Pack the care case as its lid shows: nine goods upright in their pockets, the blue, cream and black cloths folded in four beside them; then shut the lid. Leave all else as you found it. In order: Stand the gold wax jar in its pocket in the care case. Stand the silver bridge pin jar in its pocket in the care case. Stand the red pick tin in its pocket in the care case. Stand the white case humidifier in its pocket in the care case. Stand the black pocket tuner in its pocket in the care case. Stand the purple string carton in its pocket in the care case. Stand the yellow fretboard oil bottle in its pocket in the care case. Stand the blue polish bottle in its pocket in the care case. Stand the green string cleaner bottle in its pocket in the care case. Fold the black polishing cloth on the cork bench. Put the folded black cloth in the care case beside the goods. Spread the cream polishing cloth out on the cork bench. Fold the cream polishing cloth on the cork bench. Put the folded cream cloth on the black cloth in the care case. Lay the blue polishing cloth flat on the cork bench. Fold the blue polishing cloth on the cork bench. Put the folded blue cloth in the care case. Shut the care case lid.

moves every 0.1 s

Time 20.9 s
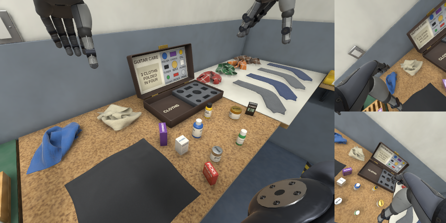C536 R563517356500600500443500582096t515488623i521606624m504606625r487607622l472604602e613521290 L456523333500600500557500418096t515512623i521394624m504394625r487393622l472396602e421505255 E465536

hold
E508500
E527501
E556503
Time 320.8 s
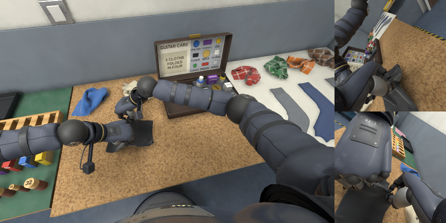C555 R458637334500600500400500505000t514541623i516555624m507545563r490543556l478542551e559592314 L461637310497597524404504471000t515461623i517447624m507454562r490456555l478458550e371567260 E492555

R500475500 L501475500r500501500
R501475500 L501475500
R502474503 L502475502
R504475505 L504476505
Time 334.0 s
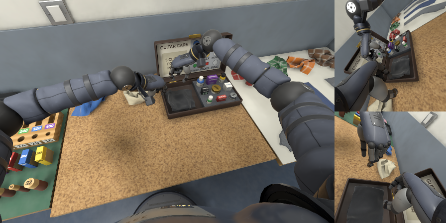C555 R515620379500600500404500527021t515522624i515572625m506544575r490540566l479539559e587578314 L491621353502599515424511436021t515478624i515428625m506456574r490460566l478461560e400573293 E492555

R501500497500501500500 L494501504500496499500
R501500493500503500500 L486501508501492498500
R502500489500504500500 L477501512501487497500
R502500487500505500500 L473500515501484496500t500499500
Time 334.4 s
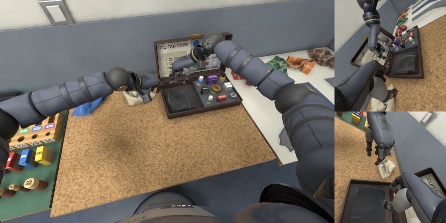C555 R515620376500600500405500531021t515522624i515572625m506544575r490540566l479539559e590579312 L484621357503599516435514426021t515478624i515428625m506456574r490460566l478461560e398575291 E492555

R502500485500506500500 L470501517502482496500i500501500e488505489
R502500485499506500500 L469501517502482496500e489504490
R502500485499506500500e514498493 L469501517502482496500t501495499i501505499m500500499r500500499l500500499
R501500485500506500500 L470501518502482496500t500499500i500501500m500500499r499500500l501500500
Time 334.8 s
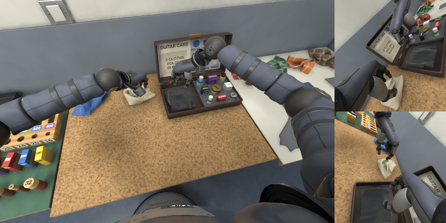C555 R516620370500600500408500539021t515522624i515572625m506544575r490540566l479539559e596579309 L471622365505598520457520412017t515475624i516431625m506457574r490460566l478461559e393577287 E492555

R502499485500506500500 L470502518502482496500t500495499i500504499r500500499l501500499
R502500485500506500500 L470503517502482496500t500501500i499498500m500500501r500500501l500500501
R502500485500506500500 L473507518503482497500i500499500
R501501485500506500500 L478513519504482499500i500498501
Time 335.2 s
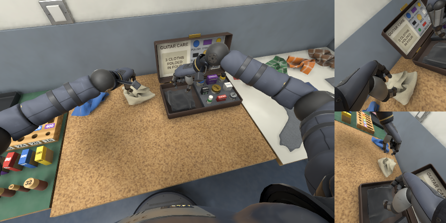C555 R517620364500600500412500548021t515522624i515572625m506544575r490540566l479539559e601579306 L459624373504597524483525405017t515475624i515430625m506457574r490460566l478461560e392581284 E492555

R501500485500505500500 L483518519506483500500t500496500i500503500m500500499r500500499l500500499
R501500485500505500500 L485522520506483500500t500500501i500501500m500499500r500499500l501500500
R500500485500505500500 L486525521506482500500t500497500i500503500m500500499r500500499l501500499
R500500485499505500500 L487524520507483500500t500502500i500499500m500500501r500500501l501500500
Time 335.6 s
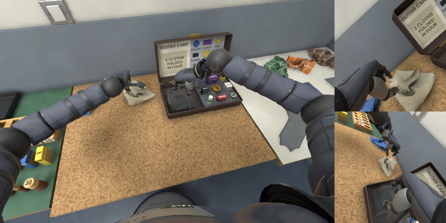C555 R517620357500600500416500554021t515522624i515572625m506544575r490540566l479539559e604579303 L453633382497595533508533406015t515474624i515431625m506456574r490460566l479461559e398589284 E492555

R500500488499504500500 L490520516506486501500t500502500e518513504
R500499491500503500500 L493514511504490501500
R500500495 L496507506502495500500
hold
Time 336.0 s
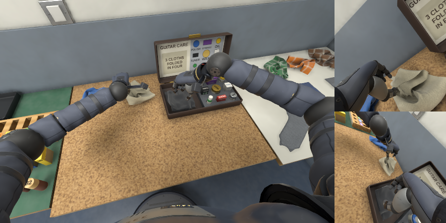C555 R517620354500600500418500557021t515522624i515572625m506544575r490540566l479539559e606580301 L450639386493593536519537409017t515476624i515430625m506457575r490460567l479461559e404593285 E492555

Lr500500499
hold
L500500500
L500504502
L499508504
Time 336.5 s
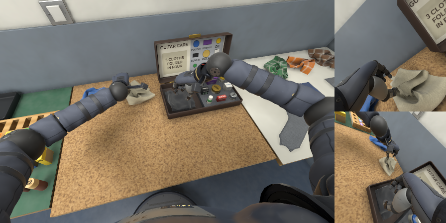C555 R517620354500600500418500557021t515522624i515572625m506544575r490540566l479539559e606580301 L450640387493593537519537409018t515476624i515430625m506457575r490460566l479461559e404594285 E492555

L498514505
L498516506
L498515506
L498510504
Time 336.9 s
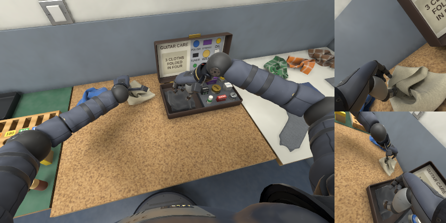C555 R517620354500600500418500557021t515522624i515572625m506544575r490540566l479539559e606580301 L449646389493593536519537409018t515476624i515430625m506457575r490460566l479461559e407595286 E492555

L499505502
hold
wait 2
Lt500499500
Lt501486497i501512498m500500498r500500499l500500499
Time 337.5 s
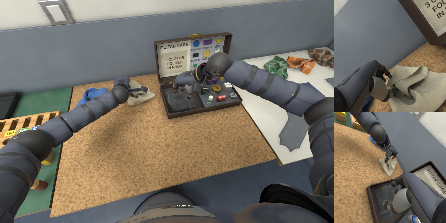C555 R517620354500600500418500557021t515522624i515572625m506544575r490540566l479539559e606580301 L449647389493593537519537409017t515475624i515431625m506457574r490460566l479461559e408596286 E492555

Lt502474492i503523493m500500497r500500497l500500497
Lt503468487i504530488m500500497
Lt503476490i504522490m500500497r500500497l501500497
Lt502482492i502517492m500500497r500500497l501499498
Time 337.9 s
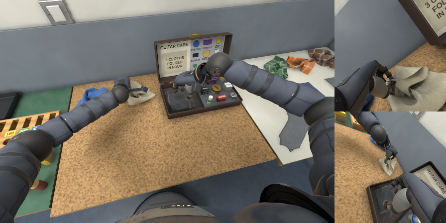C555 R517620354500600500418500557021t515522624i515572625m506544575r490540566l479539559e606580301 L448647389493593537519537409000t515459621i517445622m506456570r490460562l479461556e408596286 E492555

L500499500t502481491i501519491m500500497r500500497l501499498
Lt504479490i504521490m500500497r500500497l500500498
Lt504478490m500500497r500500497l500500498
L500499500t504477490i505523489m500500497l500500498
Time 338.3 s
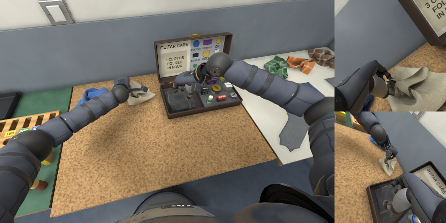C555 R517620354500600500418500557021t515522624i515572625m506544575r490540566l479539559e606580301 L448646389493593537519537409000t515458621i517445623m506456567r491460559l479460554e408596286 E492555

Lm500500497r499499498l500499498
L500499500t504476489i505524488m500500497
L499499500i505525487m500499498
Lt504475488m500499498r500499499l500499499
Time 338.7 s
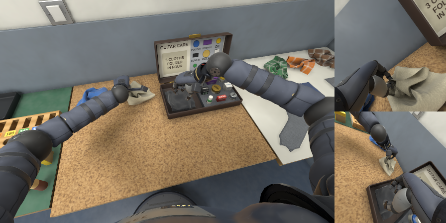C555 R517620354500600500418500557021t515522624i515572625m506544575r490540566l479539559e606580301 L448646389493593537519537409000t515458622i516444623m507456563r490460557l479459552e408596286 E492555

Li505526487
Lr500499499
Lr500498499
Lt504474487i505527486
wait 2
L500494499
L500487498
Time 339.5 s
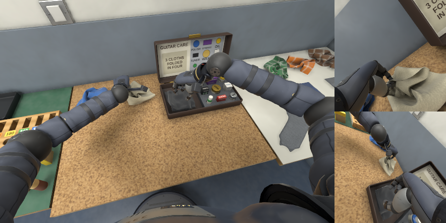C555 R517620354500600500418500557021t515522624i515572625m506544575r490540566l479539559e606580301 L448645389493593536519537409000t515458622i517444624m507455562r490457556l478458551e407596286 E492555

L500478498
L500473497e490488502
L499471495
L498471493499502500500
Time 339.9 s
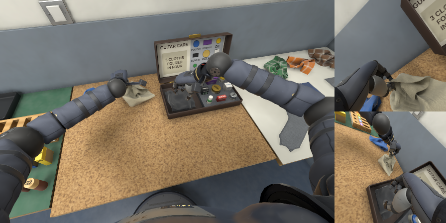C555 R517620354500600500418500557021t515522624i515572625m506544575r490540566l479539559e606580301 L448635388493593537519537409000t515458622i517444624m507455562r490457556l478458551e403591286 E492555

L496471492498504500500
L496472491497505500500
L496472491497505500500
L496472491497505500500e484482498
